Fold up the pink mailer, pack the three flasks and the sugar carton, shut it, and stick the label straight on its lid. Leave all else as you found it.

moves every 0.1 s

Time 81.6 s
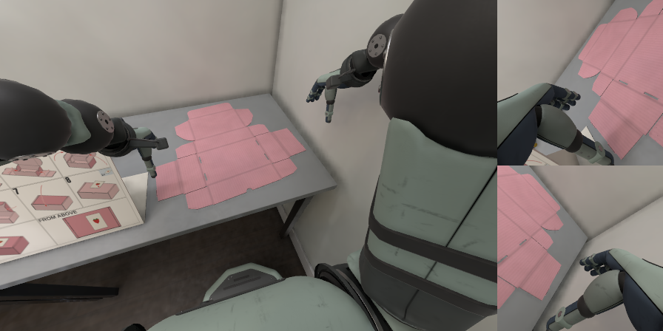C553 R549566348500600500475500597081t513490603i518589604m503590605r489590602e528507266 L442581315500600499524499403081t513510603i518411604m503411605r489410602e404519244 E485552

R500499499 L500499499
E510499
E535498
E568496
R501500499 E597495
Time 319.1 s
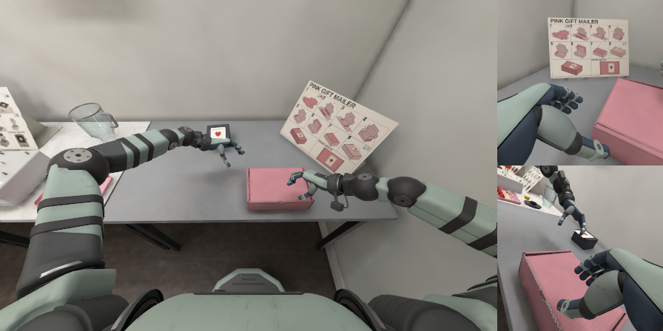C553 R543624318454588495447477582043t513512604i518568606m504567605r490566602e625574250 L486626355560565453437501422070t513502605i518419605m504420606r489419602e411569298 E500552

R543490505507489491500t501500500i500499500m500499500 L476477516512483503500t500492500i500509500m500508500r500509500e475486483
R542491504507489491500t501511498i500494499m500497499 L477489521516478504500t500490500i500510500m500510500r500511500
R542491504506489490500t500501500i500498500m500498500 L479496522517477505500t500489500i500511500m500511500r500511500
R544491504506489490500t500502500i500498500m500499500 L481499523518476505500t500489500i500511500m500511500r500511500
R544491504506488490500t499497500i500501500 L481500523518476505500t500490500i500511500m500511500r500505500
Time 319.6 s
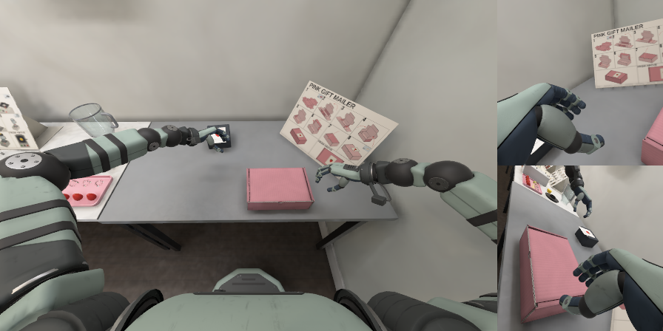C553 R567620321470595499429478567034t513516604i518563605m504563605r490564602e626573243 L475620368564577496469521407042t513489605i518434605m504434606r489434602e400565290 E500552

R544491504506488491500t500499500 L481500523518476505500t500492500i500505500m500505500r500505500
R542490504506489491500 L482500523518476505500t500497500i500504500m500504500r500504500
R542490503507489490500 L482500523518475505500i500501500m500501500
R540491503506490491500 L483500522517477504500t500495499i500505499m500504499
R524495501504493494500 L490500513511486503500t500499500i500501500m500501500
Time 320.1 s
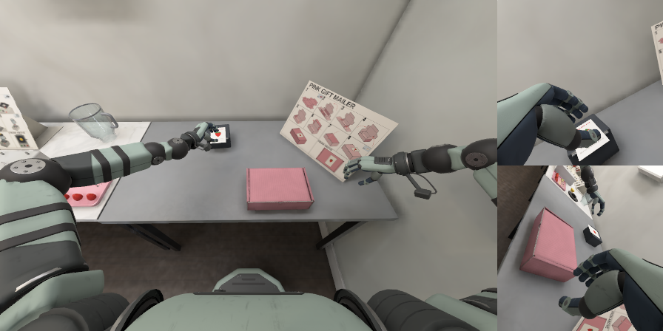C553 R590616323485599506414484549036t513515604i518563605m504564605r490564602e626571246 L465620382548575546506550413028t513482605i518442605m504441606r489440602e399569290 E500552

R508498500 Lt500499500
L498499499501499500500
Li500499500
hold
hold
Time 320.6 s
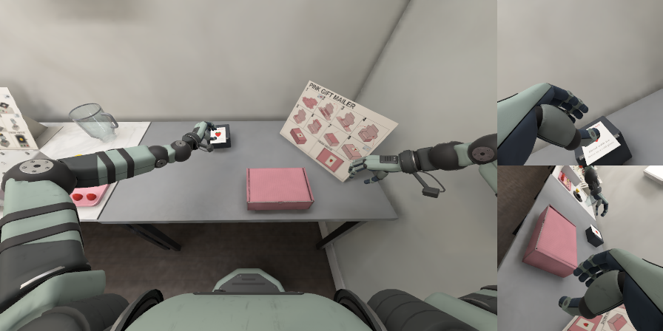C553 R593615323488599507412486546036t513515604i518563605m504564605r490564602e626570246 L464620383545573551510553416027t513481605i518442605m504441606r489441602e400570290 E500552

L500500500
R500499500
L500499500
hold
R499500499
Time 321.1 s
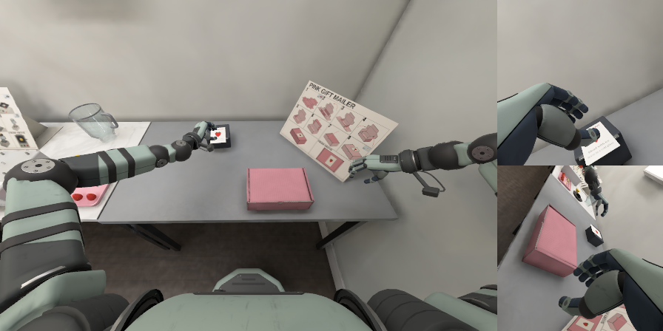C553 R593615324488599507412486546036t513515604i518563605m504564605r490564602e626570247 L465620384545573551510553416027t513481605i518441605m504441606r489441602e400570290 E500552

hold
L499507500504500500500
R499499499 L499520501511499501500
L498531502515499502500
L497533503517499502500
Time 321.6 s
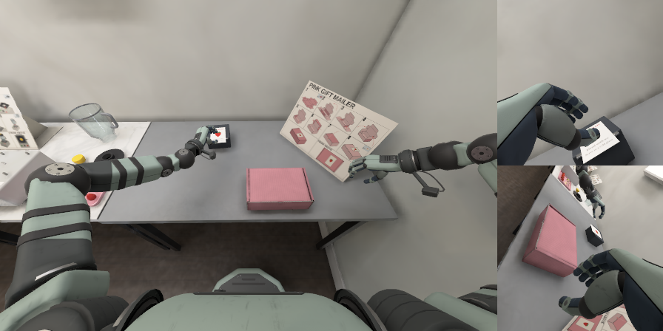C553 R593615324488599507412486546036t513515604i518563605m504564605r490564602e625570247 L464627385543567560509563423027t513481605i518441605m504441606r489441602e403577293 E500552

L497534503518499502500
L498534504518499502500
L498528508515499502500t500498500i500501500m500501500r500501500
L497520515510500501500
L496511521506500500500r500501500
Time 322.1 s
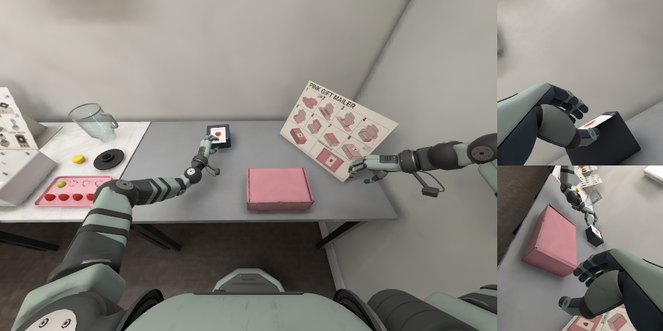C553 R593615324488599507412486546036t513515604i518563605m504564605r490564602e625570247 L463642390541550577507582443025t513479605i518442605m504442606r489441602e417599296 E500552

L495505523
L496502517t500497500i500503500m500504500r500503500
L497499508t500495500i500505500m500506500r500504500
Lt500495500r500504500
L498497499t500495500i500505500m500506500r500504500
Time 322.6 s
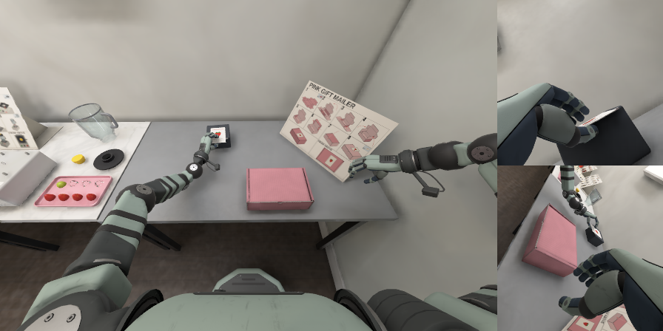C553 R593616324488599507412486546036t513515604i518563605m504564605r490564602e625570246 L462644397541548578507583445016t513475605i518446605m504447606r489445602e424604297 E500552

L499497499t500495500i500505500m500506500r500504500
Lt500495500i500505500m500506500r500504500
L499498499t500495500i500505500m500506500r500504500
L499498499t500495500i500505500m500506500r500504500
L499497499t499495500i500505500r500504500
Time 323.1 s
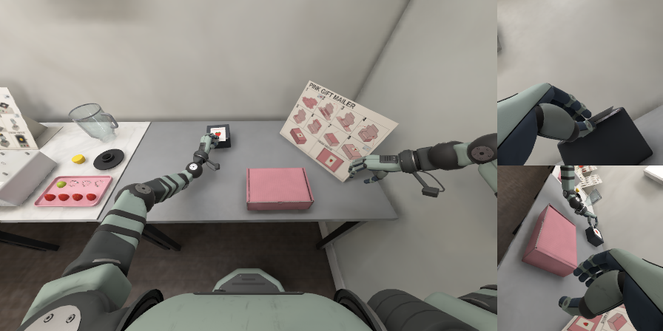C553 R593615324488599507412486546036t513515604i518563605m504564605r490564602e625570247 L462643398541548578508583445002t513469605i518453606m504455606r489451602e424604297 E500552

Li500505500m500502499r500505500
L499499500t501485493i499507496m500506496r500507500
L499499500t503472485i499514492m501511494r500508500
Lt506463476i499519488m501514492r501506497
Lt505465477r502508496
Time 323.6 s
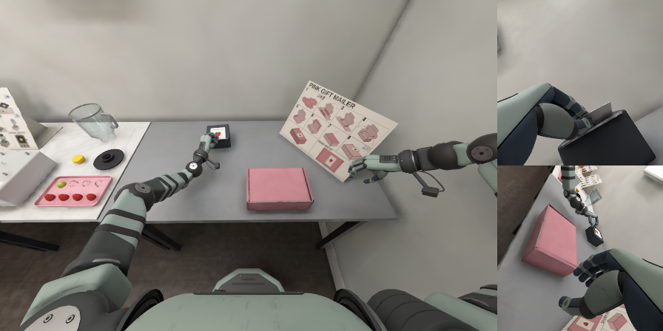C553 R593616324487599507412486546036t513515604i518563605m504564605r490564602e625570247 L462642398540548578507583445000t513465604i516457604m505456606r488456603e424603297 E500552

Lt505467478r502509496
Li500520489m501514492r501507497
Lt505468479
Lr502508496
hold
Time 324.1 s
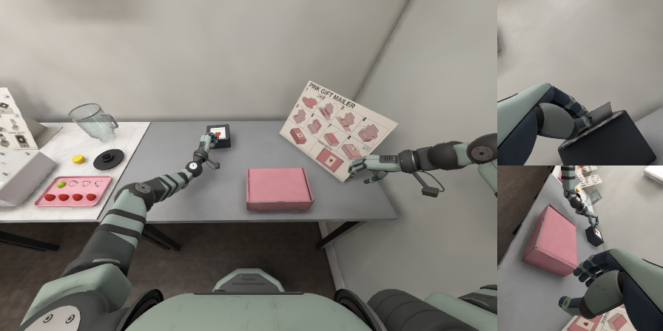C553 R593616324488599507412486546036t513515604i518563605m504564605r490564602e625570247 L462642398540548578507583445000t513463603i517457604m503456606r489456603e424603297 E500552

L499492495497500500500
L500474492495500499500e474469501
L501457486494500499500e465455499
L502449482496500499500t503472483i499519489m501511493r500501500e467455495
L504451478t504470481i499521488m501512493
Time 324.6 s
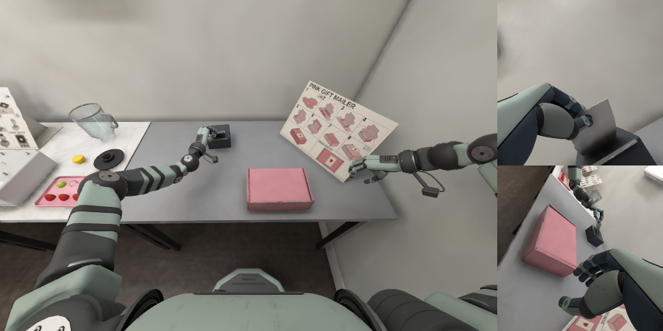C553 R593615324488599507412486546036t513515604i518563605m504564605r490564602e626570246 L463630394540553575508580440000t514462603i517456605m503457605r491464599e411587296 E500552

L511458474
L519467471500501499500t503473484i498519489m501511494
L530482469500501498500t501479489i499516492m500509495r500499501
L538494467500502497500
L542501467
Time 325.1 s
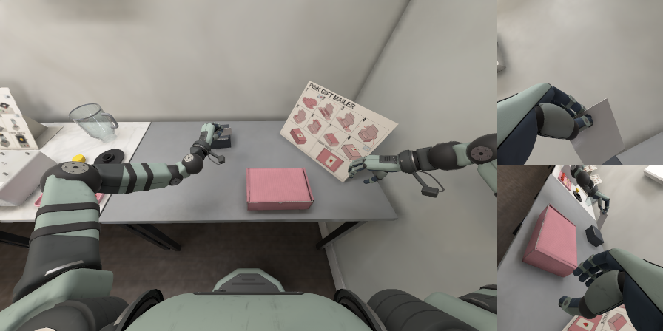C553 R593616324488599507412486546036t513515604i518563605m504564605r490564602e626570247 L475614379543552574509579439000t513463603i516455605m501458605r490462601e406577295 E500552

L542502467500501498500e519513511
L541502468501501497500
L541503468501502497500
L541503467500502497500i501518491r500501500
L542502467t501479490e534530508
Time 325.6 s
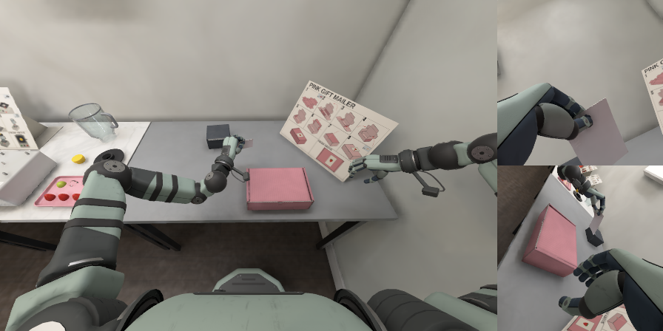C553 R593615324488599507412486546036t513515604i518563605m504564605r490564602e625570247 L497615361547550573511578439000t513463603i516455605m502458605r491462601e420584301 E500552

L541502468501501498500e532543501
L541503467501501497500t500479489i499517491e533550495
L541502467501502497500t500478488e533557486
L541502467501501498500t500479489i499516492e534561477
L539502467501501498500t500476487i498518491r500501499e537557471
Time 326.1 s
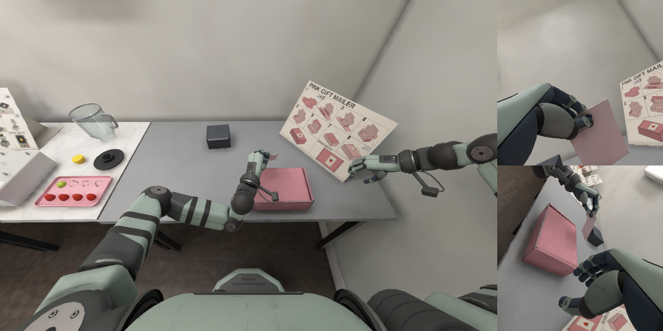C553 R592616324488599507412486546036t513515604i518563605m504564605r490564602e625570247 L518616346550548572513578438000t513463603i518456605m502458605r490463601e437611296 E500552

L534501471501501498500t500479489i499516492e535543473
L519500483i500517491e521523484
Lt500479489
Lt500478488
Lt500479489r500499501
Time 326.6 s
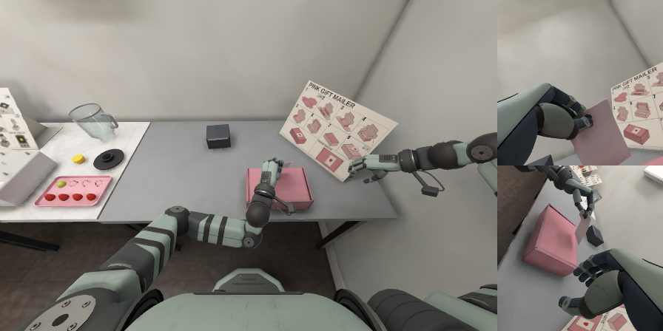C553 R592615324488599507412486546036t513515604i518563605m504564605r490564602e625570247 L529616337552547571514578439000t513463603i517456605m502458605r490464600e446623289 E500552

hold
L500499498t499479489
hold
L499499498
hold
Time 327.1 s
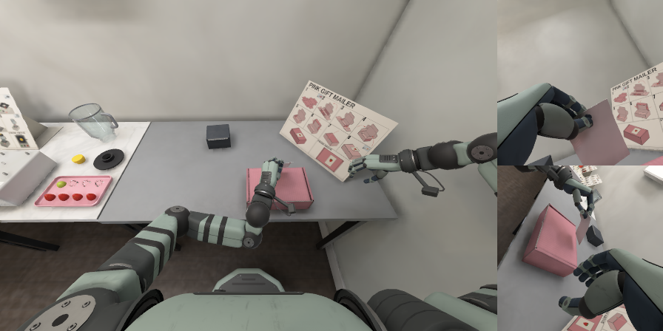C553 R592615324488599507412486546036t513515604i518563605m504564605r490564602e625570247 L529616337552547571514578439000t513463603i517456605m502458605r490463601e446623289 E500552

hold
L500501500500502504500e494500499
L500503502500505508500e487500499
L499503503500506510500
L499502502500506510500
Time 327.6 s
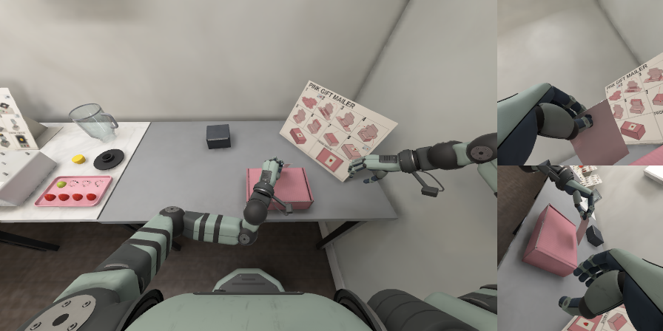C553 R592615324488599507412486546036t513515604i518563605m504564605r490564602e625570247 L529618338551552569503579438000t513463603i517456605m502458605r490463601e442622289 E500552

L499501501500504506500
hold
hold
L500499498t498480489r500501499
R497499500500501500500t500501500i500499500m500498500r500498500
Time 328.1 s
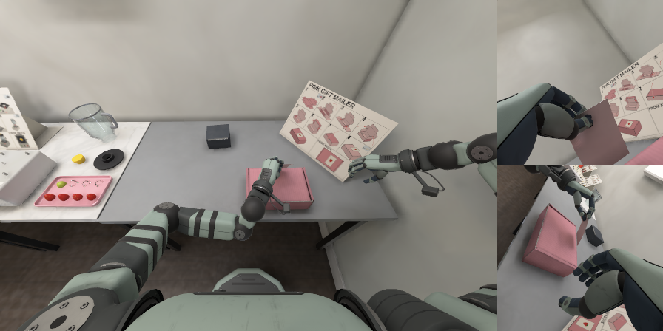C553 R592615324488599507412486546036t513515604i518563605m504564605r490564602e625570247 L529618338551554567497579438000t513463603i517456605m502458605r490463601e439620291 E500552

R488501505498503500500t500504500i500495500m500495500r500495500 L499502498
R479504510497504499500r500495500 L499504497
R474505512496505499500t500504500i500496500m500495500r500495500 L499505497
R474505512496506499500t500503500i500497500 L499505497
R474505513497506499500i500499500m500499500 L499507497
